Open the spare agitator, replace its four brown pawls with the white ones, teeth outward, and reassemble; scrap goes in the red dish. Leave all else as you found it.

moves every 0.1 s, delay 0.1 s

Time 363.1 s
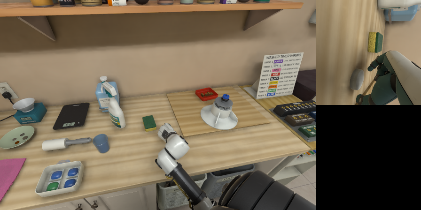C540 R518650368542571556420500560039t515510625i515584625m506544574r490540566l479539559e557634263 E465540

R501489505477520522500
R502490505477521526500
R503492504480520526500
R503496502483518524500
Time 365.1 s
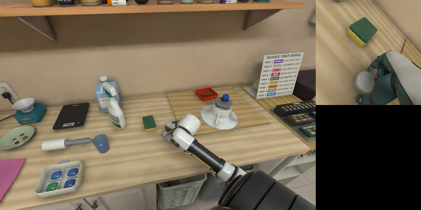C540 R518655368500600500458500591039t514510625i515584625m506544574r490540566l479539559e579619284 E465540

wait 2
Rt500504500i500495500
hold
Ri500495500
Ri500495500
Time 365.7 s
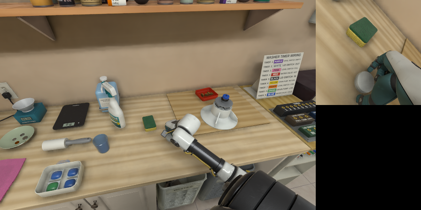C540 R518655368500600500458500591037t515510625i515581625m506544574r490540566l479539559e579620284 E465540

Ri500495500
Rt500504500i500495500
Ri500494500
Rt500504500i500494500
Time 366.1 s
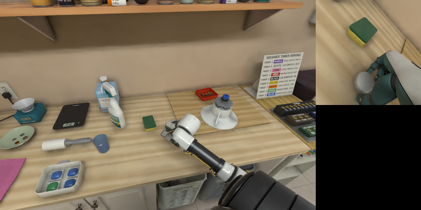C540 R518654368500600500458500591033t515512625i515575626m506544574r490540566l479539559e579620284 E465540

Rt500505500i500494500
Rt501502499i501497499
Rt501507499i501492498m500500499r500500499l500500499
Rt501512498i502488497m500500497r500500497l500500497
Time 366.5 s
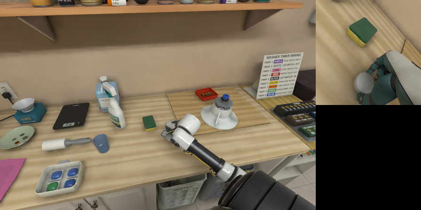C540 R518655368500600501458499591030t515513624i515573625m506544574r490540566l479539559e579620284 E465540

Rt501514499i502487498l501500497
Rt501514499m500500497r500500497
Ri501487498m500500497r500500497l501501498
Rt501514498m500500497l500500498
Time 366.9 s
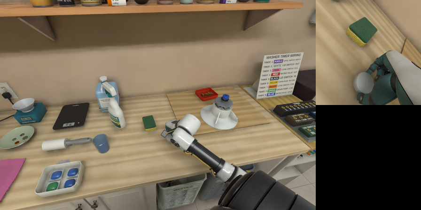C540 R518655368500600501458499591028t515514624i516571625m506544570r490540562l479540556e579620284 E465540

Rm500500497r500500497l500500498
R499499499m500500497l500500498
R499492499m500500497r500501497l500501498
R500482501t501512499i501489498m500500497l500501498
